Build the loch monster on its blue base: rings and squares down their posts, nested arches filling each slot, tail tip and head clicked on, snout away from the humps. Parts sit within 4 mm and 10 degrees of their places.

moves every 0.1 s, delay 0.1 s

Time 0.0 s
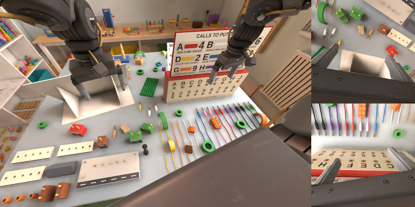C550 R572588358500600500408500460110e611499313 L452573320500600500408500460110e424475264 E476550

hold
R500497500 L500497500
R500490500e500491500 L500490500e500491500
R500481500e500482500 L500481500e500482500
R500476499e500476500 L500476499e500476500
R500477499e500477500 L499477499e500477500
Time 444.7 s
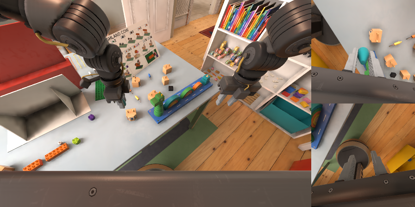C555 R566599317500600500600500493036e621511297 L461599317500600500500500600024e404506315 E500555

B501500487
B501500477
L501500500 B501500467
R502500499 L502500500 B502500458
B503500450
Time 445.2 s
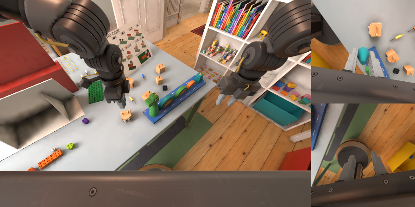C555 R566599317500600500600500493036e619511299 L461599317500600500499500600024e403506313 E500555

B503500443
B502500436
L501499500 B503500430
R501500499 B503500427
R501500499 B503500421
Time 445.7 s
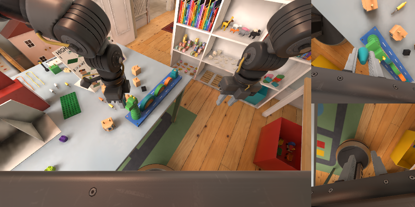C555 R566599317500600500600500493036e619511300 L462599317500600500499500600024e402506312 E500555

B503500420
L500500499500501500500 B504500417
B504500418
B504500417
L500500500 B504500419
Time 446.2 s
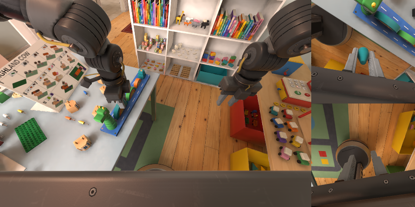C555 R566599317499600500600501493036e618511300 L462599317500600500500500600024e402506312 E500555

B504500421
B503500425
B503500431
B503500438
B503500444
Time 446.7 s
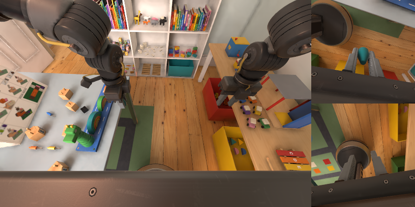C555 R566599317499600500600501493036e619511299 L462599317500600500500500600024e402506312 E500555

L499500500 B502500452
R499500500 B502500460
R499500500 L499500499 B501500469
B501500479
L498500500500499500500 B501500488
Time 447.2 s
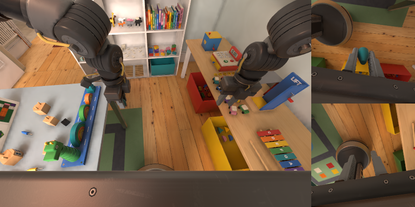C555 R566599317499600500600501493036e620511298 L461599317500600500500500600024e404506314 E500555

R498499501 L498500500
hold
hold
hold
hold
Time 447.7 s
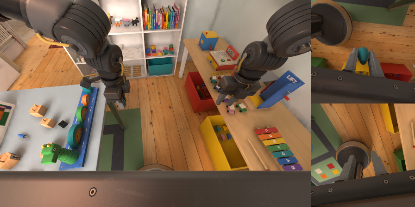C555 R566599317500600500600500493036e621511297 L461599317500600500499500600024e405506315 E500555

L488504510500494500500
L474508520500487500500
L461512530500481500500
L454514535500478500500
L452514537500476500500
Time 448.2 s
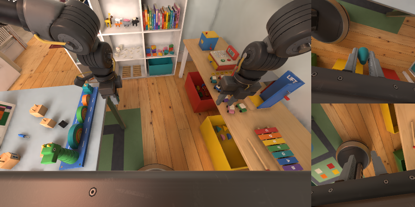C555 R566599317499600500600500493036e621511297 L450603325500600500480500598024e396510314 E500555

L451514537501476500500e470515490
L452514538501476500500e475513491
L452515537501476500500
L452515538500476501500
L451515538500476501500
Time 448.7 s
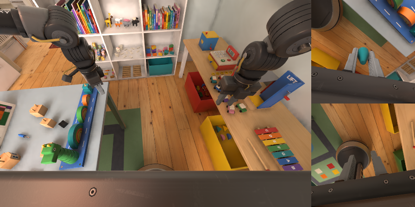C555 R566599317499600500600501493036e620511297 L425610344501600499441501581024e381518309 E500555

L452514539501476501500
L451514538501476500500
L452514538501476500500e501514505
L452515538501475500500
L453515538501475501500
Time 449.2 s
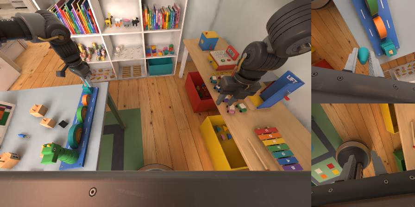C555 R566599317500600500600500493036e621511297 L400618364501600499413502549024e378527310 E500555

L456517535501476501500
L467520527501483501500
L480522518501491501500
L492515510
L498505504501499500500
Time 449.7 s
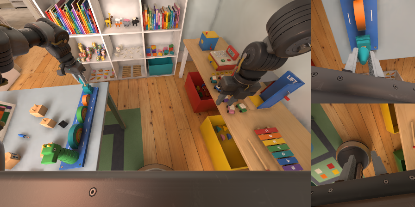C555 R566599317500600500600500493036e621511297 L384627376501600499402501522024e386538317 E500555

L501500501
hold
hold
hold
hold
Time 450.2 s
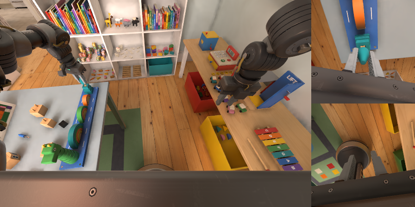C555 R566599317500600500600500493036e621511297 L383628377501600500402500521024e387540318 E500555

L501499500
hold
L501500500
hold
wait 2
L500505500499500500500
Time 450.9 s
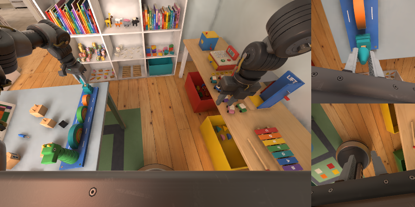C555 R566599317500600500600500493036e621511297 L383628378501600500402500521024e387540318 E500555

L499511500
L499514500
L499513499
L500508499
L500506500
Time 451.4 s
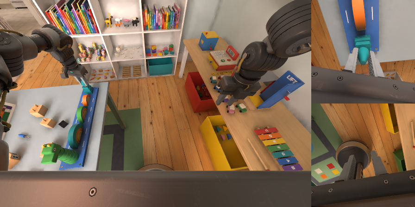C555 R566599317499600500600501493036e620511297 L383633378500600500402500521024e388543319 E500555

hold
hold
L500508500
L500510500
L500510500
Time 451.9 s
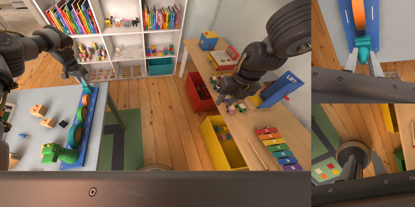C555 R566599317499600500600501493036e620511298 L383633378500600500402500521024e388544319 E500555

hold
L500506500
hold
hold
L500502500
L500499500
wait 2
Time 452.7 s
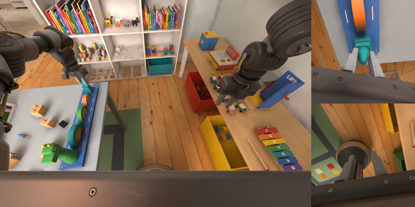C555 R566599317500600500600500493036e621511297 L383634378500600499402501521024e388544319 E500555

hold
L500498499500500500514
hold
hold
hold
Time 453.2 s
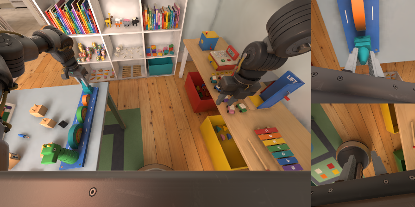C555 R566599317500600500600500493036e621511297 L383634377501600499402501521028e388544318 E500555

L500500500
hold
L500493500
L500477500
L500460498
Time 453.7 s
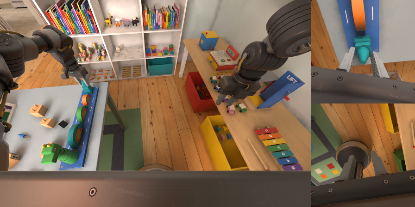C555 R566599317500600500600500493036e621511297 L383634377501600499402501521038e388543319 E500555

L502448495
L507450484500508500500
L514460470500521500500
L519472456500532500500
L522482448499537500500
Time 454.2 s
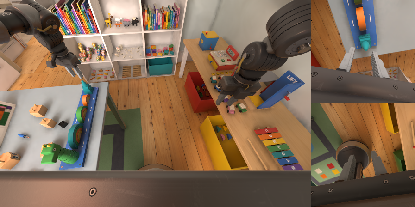C555 R566599317499600500600501493036e620511297 L385613373500600500404500528038e380528312 E500555

L524488445499538500500
L525491444499539500500e473486470
L525491444500539500500e480482472
L525491444499538499500e486480475
L525491443499538499500e488484477
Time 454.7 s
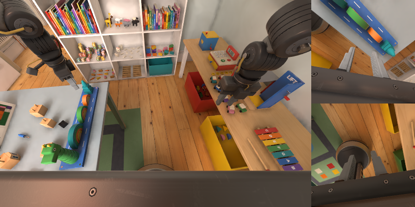C555 R566599317499600500600500493036e621511297 L397604345499600501446499584038e365518296 E500555

L524491444499537499500e490489481
L522492450499534500500
L518493460499527500500
L512497474499518499500
L506499488
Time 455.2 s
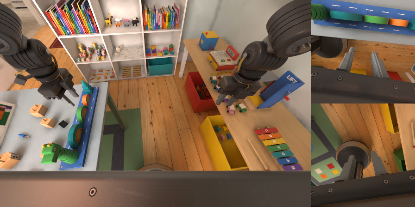C555 R566599317500600500600500493036e621511297 L409599319499600501502499600038e360512287 E500555

R500500500
L500500500499501500500
hold
hold
hold
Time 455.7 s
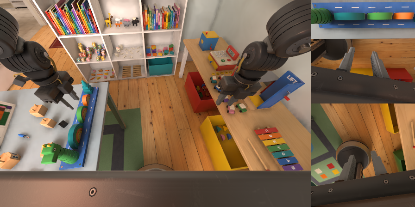C555 R566599317500600500600500493036e621511297 L410599316500600500510500599038e360512286 E500555

hold
hold
hold
hold
hold
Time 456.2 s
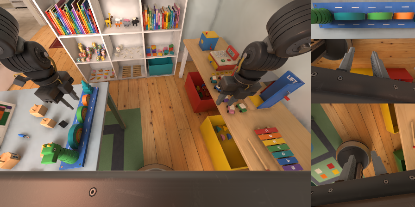C555 R566599317500600500600500493036e621511297 L410599316500600500510500599038e360512286 E500555

hold
hold
hold
hold
hold
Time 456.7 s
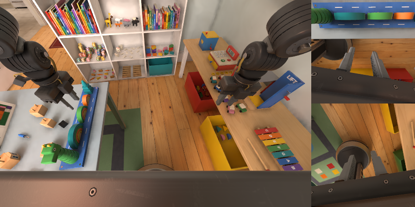C555 R566599317500600500600500493036e621511297 L410599316500600500510500599038e360512286 E500555

done
